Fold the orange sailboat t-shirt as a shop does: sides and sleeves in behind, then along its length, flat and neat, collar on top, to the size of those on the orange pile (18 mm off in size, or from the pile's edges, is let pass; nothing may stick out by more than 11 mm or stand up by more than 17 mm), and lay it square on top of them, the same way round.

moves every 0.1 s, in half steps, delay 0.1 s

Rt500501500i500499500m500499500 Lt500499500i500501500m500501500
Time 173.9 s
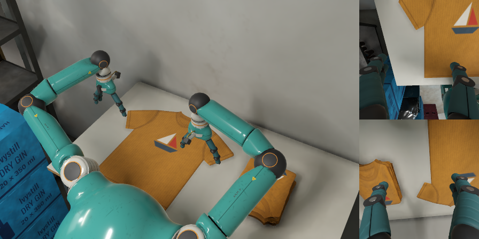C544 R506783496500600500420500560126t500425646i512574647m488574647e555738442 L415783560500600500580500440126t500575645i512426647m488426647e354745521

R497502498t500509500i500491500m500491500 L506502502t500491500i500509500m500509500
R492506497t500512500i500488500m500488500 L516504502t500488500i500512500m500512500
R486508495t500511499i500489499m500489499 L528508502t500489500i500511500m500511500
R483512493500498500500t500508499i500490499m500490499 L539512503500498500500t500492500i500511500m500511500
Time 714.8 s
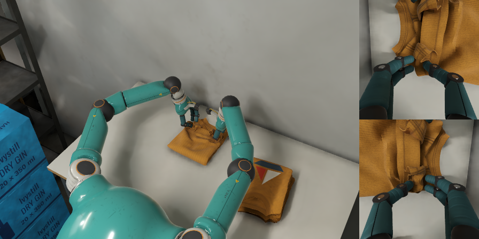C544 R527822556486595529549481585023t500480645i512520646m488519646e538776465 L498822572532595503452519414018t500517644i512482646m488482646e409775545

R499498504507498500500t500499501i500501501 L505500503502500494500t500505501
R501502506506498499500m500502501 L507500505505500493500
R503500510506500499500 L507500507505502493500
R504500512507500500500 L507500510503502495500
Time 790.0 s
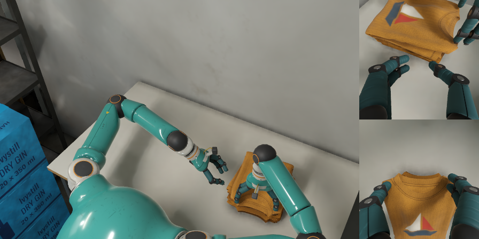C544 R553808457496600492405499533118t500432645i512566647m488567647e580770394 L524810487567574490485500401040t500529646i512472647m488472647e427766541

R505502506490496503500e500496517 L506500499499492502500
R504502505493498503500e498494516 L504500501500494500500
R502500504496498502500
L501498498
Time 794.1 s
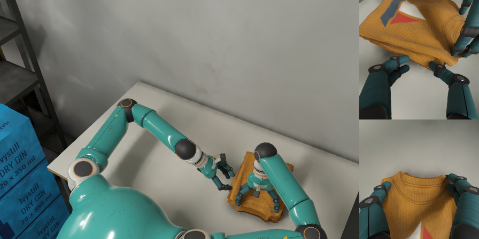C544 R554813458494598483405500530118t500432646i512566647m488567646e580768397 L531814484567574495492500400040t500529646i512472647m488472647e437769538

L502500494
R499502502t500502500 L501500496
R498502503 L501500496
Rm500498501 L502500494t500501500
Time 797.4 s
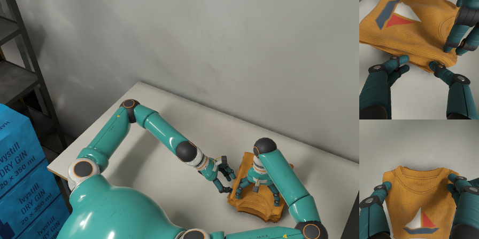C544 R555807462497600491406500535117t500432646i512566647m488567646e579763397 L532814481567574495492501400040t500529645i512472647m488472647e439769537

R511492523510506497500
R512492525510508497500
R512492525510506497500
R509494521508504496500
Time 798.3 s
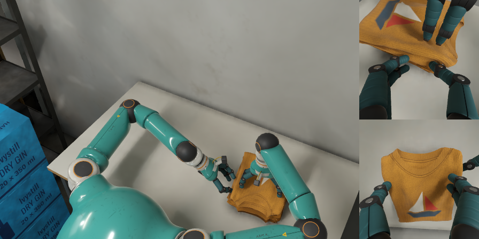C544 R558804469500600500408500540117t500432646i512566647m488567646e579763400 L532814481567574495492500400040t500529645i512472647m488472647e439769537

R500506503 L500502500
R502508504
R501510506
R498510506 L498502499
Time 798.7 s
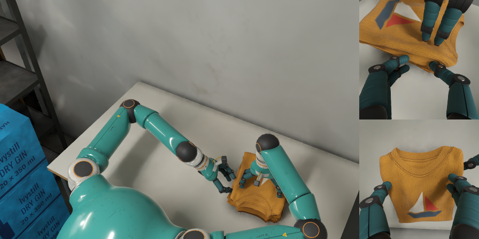C544 R559806470500600501409500541117t500432646i512566647m488567646e579764400 L532814481567574495492500400040t500529645i512472647m488472647e439769537

R498508506 L498502499497502500500
R498508503 L500502500t500500501
R498510503 L500502500500500500500
R496510502
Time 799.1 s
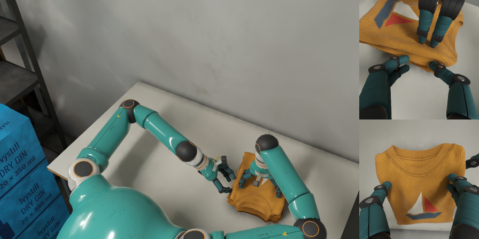C544 R558808471500600501409500541117t500432646i512566647m488567646e579765401 L532814481566574493491499400040t500529645i512472647m488472647e439770537

R497510500
R497510500 Lt500501500
R496510502
R496508502
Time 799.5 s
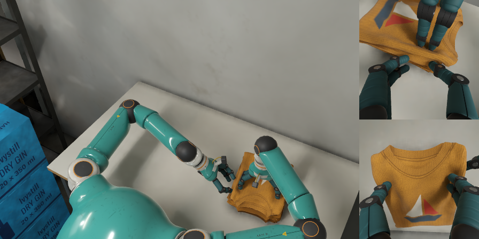C544 R558810471500600501409500541117t500432646i512566647m488567646e579766401 L532814481567574494491500400039t500528646i512472647m488472647e439770537

R496506502
R496504502
R495502504i500501500
R495502504
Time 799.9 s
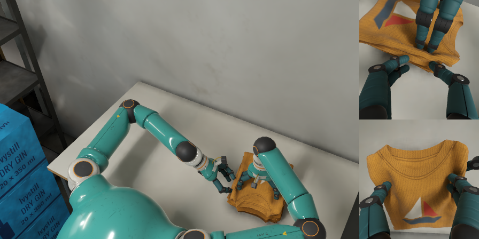C544 R557811472500600501409500541117t500432646i512566647m488567646e579766402 L532814481566574494491500400040t500529646i512472647m488472647e439770537

R495502504 Lt500502500
R496502502
R496502502i500502500
R496500502
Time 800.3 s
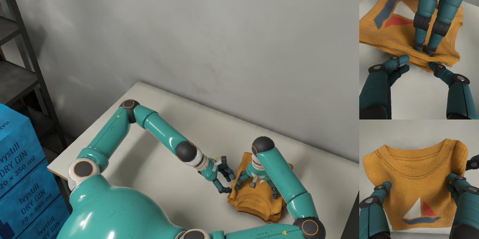C544 R556811472500600501409500541117t500432646i512566647m488567646e579766402 L532815481566574494491500400040t500529645i512472647m488472647e439770537

Ri500503499
Rt500500499
Ri500504499
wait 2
Rt500500501
hold
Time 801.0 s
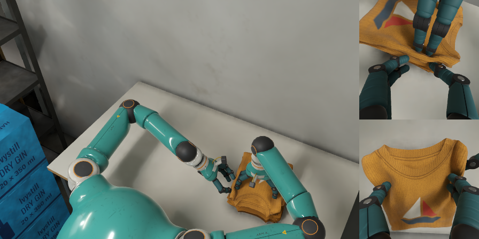C544 R556811473500600501409500541118t500431646i512566647m488567646e579766403 L531815481566574494491500400040t500529645i512472647m488472647e439770537

Lt500502501
Ri500504499
L500500500
L500498500
L498496499
Ri500503498 L497494498
L496494499
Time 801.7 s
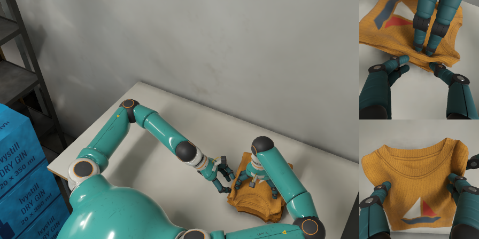C544 R556811473500600501409499541118t500431646i512567647m488567646e579766403 L531814481566575494491500400040t500530646i512472647m488472647e439769537

L493494500t500501500
Ri500503499 L489492502
L487492505
L485494507t500499500
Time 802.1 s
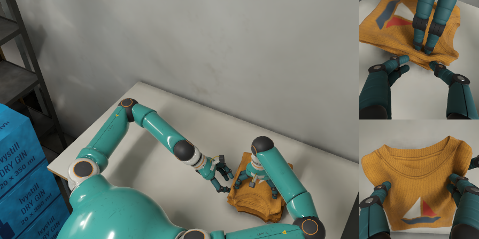C544 R555811473500600501409500541119t500431646i512569645m488567646e579766403 L529812481566574494491500400041t500530646i512472647m488472647e437768538

Ri500501501 L484494508
Ri500500501 L484494508501502498500
L487496511501506498500e478490507
Ri500499500 L489496512498510499500
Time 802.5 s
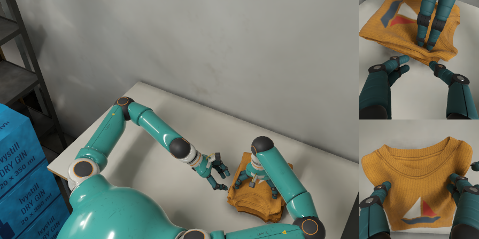C544 R555811473500600501409500541119t500431646i512569646m488567646e579766403 L526811483567574493490500401040t500529646i512472647m488472647e434768539

R500498500i500499500 L490494515498512499500
R500496500i500499500 L490496517501512498500
R500492500i500499500 L491496520501512498500
R500488500 L491496520498514499500
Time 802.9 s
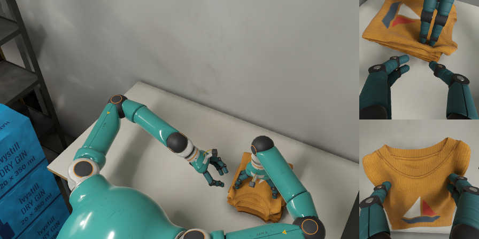C544 R555811473500600501409500541119t500431646i512568646m488567646e579766403 L524810486567573488481500402040t500529646i512472647m488472647e428767541

R500486500 L492496521498514499500
R500484500 L494496523498512499500
R500484500 L495496521500512497500
R500486500 L494498518500514497500
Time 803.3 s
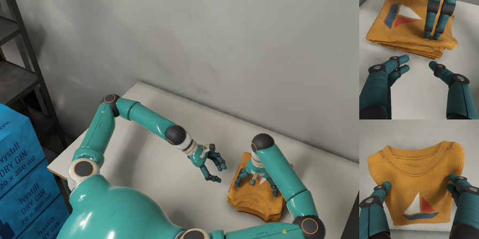C544 R555807472500600501409500541118t500431646i512567647m488567646e579765403 L522809491566572480472500404040t500529646i512472647m488472647e421767543

R502486501 L494498518501514498500
R502486501 L497498518500512500500
R502486501 L499498512498512499500
R503486502 L500500507500512497500
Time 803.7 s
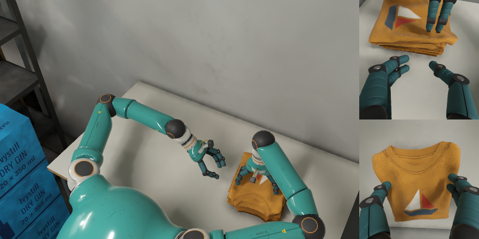C544 R556804473500600501409500541118t500431646i512567646m488567646e579764404 L521809494565572474463500407040t500529646i512472647m488472647e417767544

R503484502 L499500504500510497500
R503484502
R505484503
R505486503
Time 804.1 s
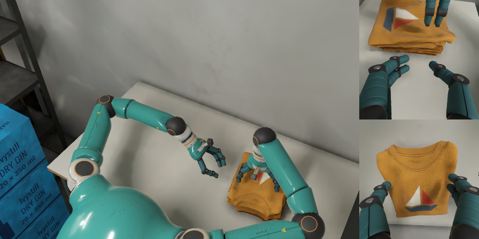C544 R556801473500600501409499541118t500431646i512567646m488567646e578763404 L521808495564570470457500410040t500529646i512472647m488472647e415769544

R503490502
R502492501
R502494501
hold
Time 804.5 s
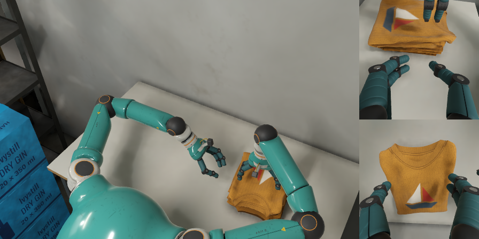C544 R557799474500600501409500541118t500431646i512567646m488567646e578762405 L521808495564570470457500410040t500529646i512472647m488472647e415769544

R500500500
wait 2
R500500503e500494497
R504500508
R507500515
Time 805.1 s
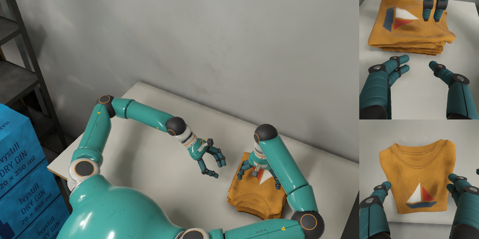C544 R557799474500600501409500541118t500431646i512567646m488567646e578762405 L521809495564570470457500410040t500529646i512472647m488472647e415769544

R508502523
R509502529
R511502533
R514502532
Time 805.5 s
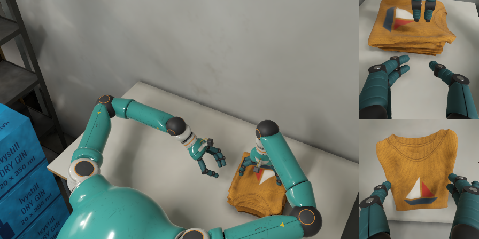C544 R559799479500600500409499541118t500431646i512567646m488567646e577762409 L521808495564570470457500410040t500529646i512472647m488472647e415769544

R514504532
R512504531
R511504530
R509504529500500500500
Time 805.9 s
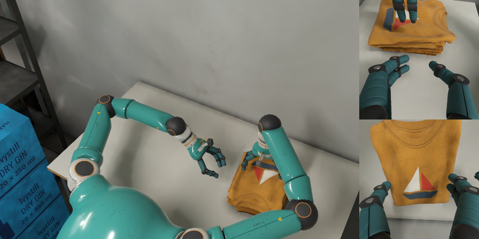C544 R562800487500600500409500541118t500431646i512567646m488567646e576763417 L521808495564570470457500410040t500529646i512472647m488472647e415769544

R510504527
R510506524
R510506524
R510506524
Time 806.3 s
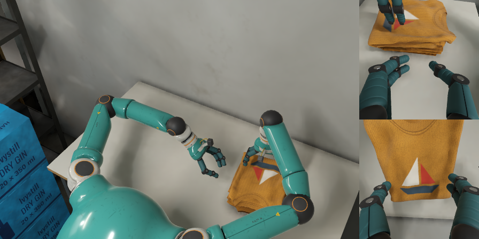C544 R564801492499600500409499541118t500431646i512567646m488567646e575764421 L521808495564570470457500410040t500529646i512472647m488472647e415769544

R508508523
R509512521
R509514521
R508516520
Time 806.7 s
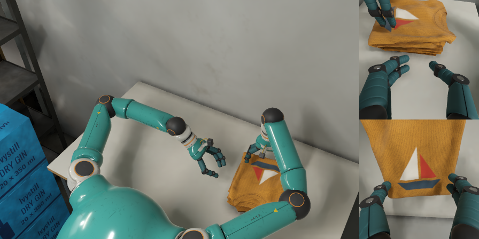C544 R566803497499600500409499541118t500431646i512567646m488567646e573765425 L521808495564570470457500410040t500529646i512472647m488472647e415769544

R508518520
R507518517
R505516513
R503514510
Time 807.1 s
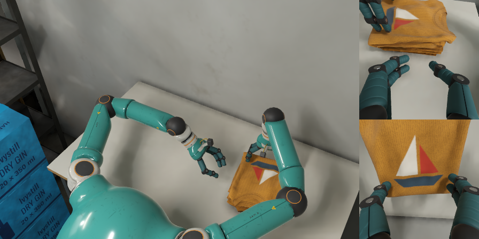C544 R568807501499600500409499541118t500431646i512567646m488567646e572767429 L521808495564570470457500410040t500529646i512472647m488472647e415769544

R501512506
R500512503e500498500
R502512501
R502510501
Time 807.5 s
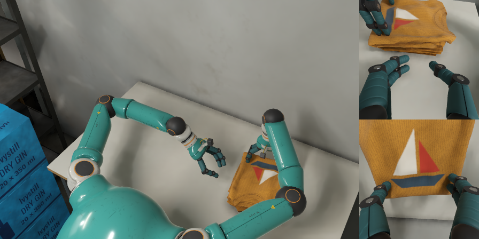C544 R568809502500600500409500541118t500431646i512567646m488567646e572767429 L521808495564570470457500410040t500529646i512472647m488472647e415769544

R500510500
R500508500
R500506500
R502504501
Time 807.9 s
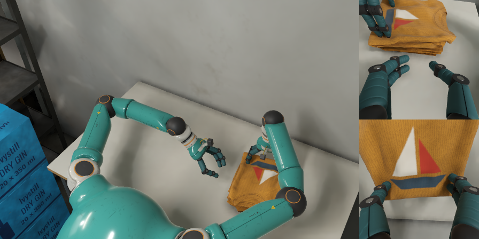C544 R568811502500600500409500541118t500431646i512567646m488567646e572768429 L521808495564570470457500410040t500529646i512472647m488472647e415769544

R500502503
R500502503500502500500
hold
R503500502500502500500
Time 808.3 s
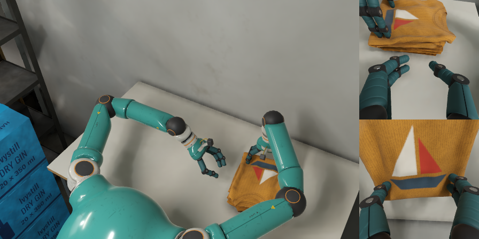C544 R569812502500600500409500542118t500431646i512567646m488567646e572768429 L521808495564570470457500410040t500529646i512472647m488472647e415769544

R505500503t500501499
R505500503500502500500
R503502502500504500500
R503500502
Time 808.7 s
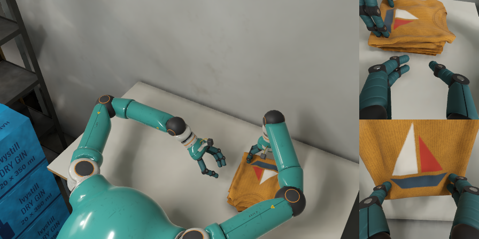C544 R569812503500600500410500544117t500432645i512567646m488567646e571768430 L521808495564570470457500410040t500529646i512472647m488472647e415769544

R505500503500502500500
R505500503
R505502503500502500500
hold
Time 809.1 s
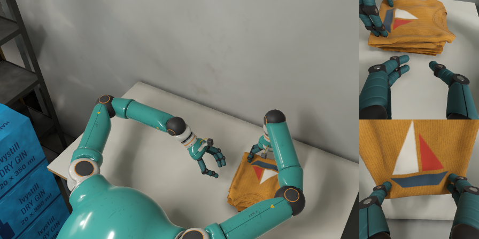C544 R570811503500600500410500544117t500433645i512567646m488567646e571768430 L521808495564570470457500410040t500529646i512472647m488472647e415769544

R503500502t500499500
Rt500499501m500500501
hold
hold
hold
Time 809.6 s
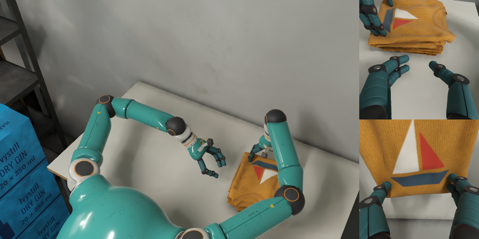C544 R571811504500600500411500545118t500432646i512567646m488567647e571768431 L521808495564570470457500410040t500529646i512472647m488472647e415769544

R500502500
hold
R501504498
R501504498500502500500m500500499
hold
R502504501
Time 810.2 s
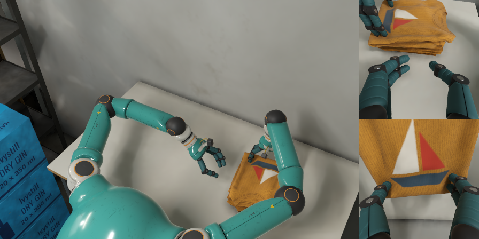C544 R571812504500600500411500546118t500432646i512567646m488567647e571768431 L521808495564570470457500410040t500529646i512472647m488472647e415769544

hold
R503502500t500500499
R503502500500502500500
R504502501i500499501m500499501
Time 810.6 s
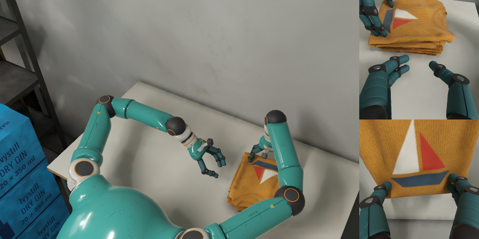C544 R571812504500600500411500546118t500432646i512568646m488567646e571769431 L521808495564570470457500410040t500529646i512472647m488472647e415769544

R503502502
R503502502500502500500t500499500
R505502503i500498500
R505502503i500498500
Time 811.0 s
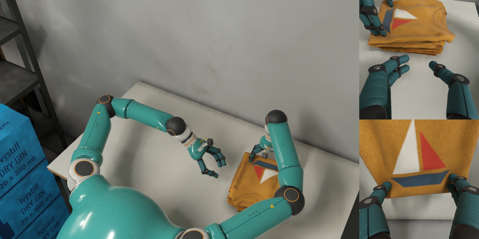C544 R572812504499600500412499547118t500432645i512568647m488568646e571769431 L521808495564570470457500410040t500529646i512472647m488472647e415769544

R505502503500502500500t500499500
R507502505t500499500
hold
R505502503
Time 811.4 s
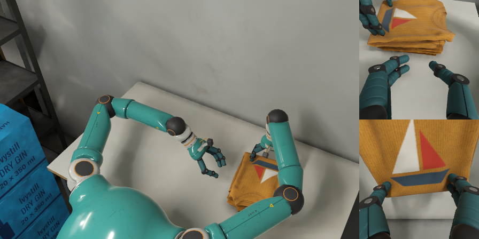C544 R573812505499600500412499548118t500432645i512567647m488567647e571769432 L521808495564570470457500410040t500529646i512472647m488472647e415769544

hold
hold
hold
R503496500t500492500i500507500m500507500
R503490500t500491500i500509500m500508500
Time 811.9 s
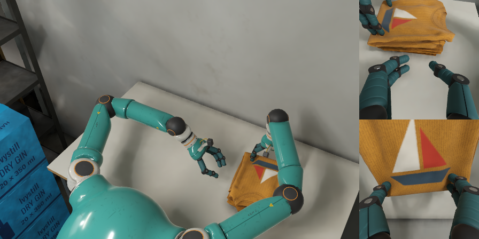C544 R573812505499600500412499548119t500431645i512567647m488567647e570769432 L521808495564570470457500410040t500529646i512472647m488472647e415769544

R500482500t500492499i500508500m500507500
R498476499t500496499i500502500m500501500
R498472499t500501500i500499500
R498470496501500498500t500503501i500498500
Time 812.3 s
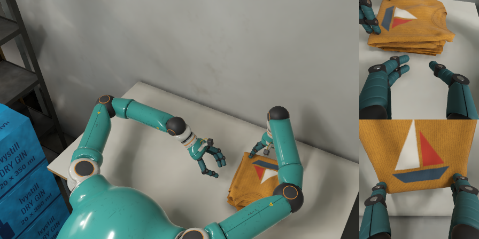C544 R573807505499600500412499548126t500422645i512575647m488574647e570766432 L521808495564570470457500410040t500529646i512472647m488472647e415769544

R495472489
R493472483501500498500
R489474477501498498500
R485476472501498498500
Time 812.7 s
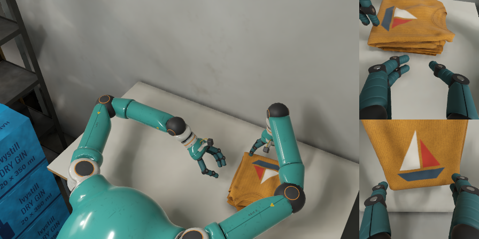C544 R572802502501600501412500547126t500424646i512574647m488574647e571764430 L521808495564570470457500410040t500529646i512472647m488472647e415769544

R486478468501498498500e510484468
R484480467503498500500e511474464
R484484467e509472463
R486488468501500498500
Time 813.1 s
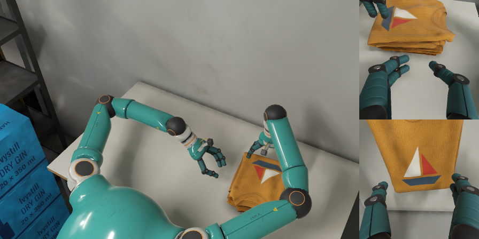C544 R568797495502600503411500546126t500424646i512574647m488574647e573761424 L521808495564570470457500410040t500529646i512472647m488472647e415769544

R486490471501500498500
R486492471
R486492471502500501500
R485492470503500500500
